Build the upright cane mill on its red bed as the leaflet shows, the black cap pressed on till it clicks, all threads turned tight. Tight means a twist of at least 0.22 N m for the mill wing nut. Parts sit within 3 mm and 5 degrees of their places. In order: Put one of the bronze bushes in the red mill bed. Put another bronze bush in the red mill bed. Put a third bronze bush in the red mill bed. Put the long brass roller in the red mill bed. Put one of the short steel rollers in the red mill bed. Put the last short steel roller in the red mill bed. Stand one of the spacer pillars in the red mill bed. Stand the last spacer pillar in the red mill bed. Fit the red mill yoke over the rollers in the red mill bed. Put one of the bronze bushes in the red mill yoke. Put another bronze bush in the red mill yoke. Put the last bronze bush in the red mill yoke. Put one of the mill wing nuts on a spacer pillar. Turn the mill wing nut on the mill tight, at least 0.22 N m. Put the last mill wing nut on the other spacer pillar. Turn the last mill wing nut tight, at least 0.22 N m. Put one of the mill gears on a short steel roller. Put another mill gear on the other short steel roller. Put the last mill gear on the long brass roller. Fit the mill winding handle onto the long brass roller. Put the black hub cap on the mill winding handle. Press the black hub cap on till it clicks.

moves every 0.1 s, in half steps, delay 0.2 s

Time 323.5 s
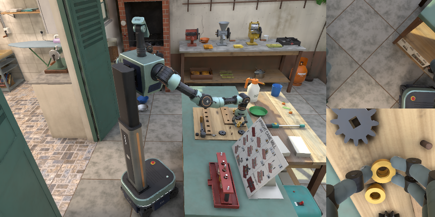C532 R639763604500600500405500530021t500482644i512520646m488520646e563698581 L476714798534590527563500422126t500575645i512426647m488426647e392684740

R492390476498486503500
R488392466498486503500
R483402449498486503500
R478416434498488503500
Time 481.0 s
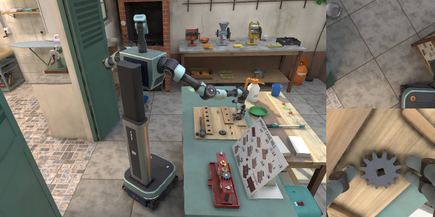C532 R647771635499600500581500559064t500459646i512540647m488540647e574696608 L431714818526590535581500442126t500575645i512426647m488426647e365684740

Rt500504500i500496500m500496500
Rt500512500i500488500m500488500
hold
Rt500512500i500488500m500488500
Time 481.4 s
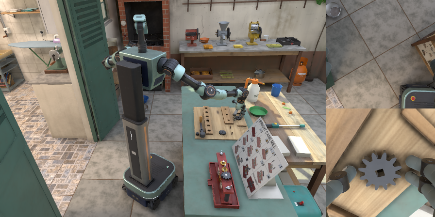C532 R647771635500600501581500559062t500460646i512539647m488540647e574696608 L431714818526590535581500442126t500575645i512426647m488426647e365684740

Rt500503498i500500499m500499499
Rt500511496i500496498m500493498
Rt500519493i500491497m500486496
Rt500520494i500488497m500485497
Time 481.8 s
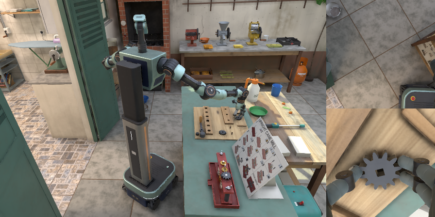C532 R647771635500600500581500559047t500468645i512531646m488533646e574696608 L431714818526590535581500442126t500575645i512426647m488426647e365684740

Rt500521494i500486497m500481496
Rm500479496
hold
R499498497500500500500t500520494i500489498
hold
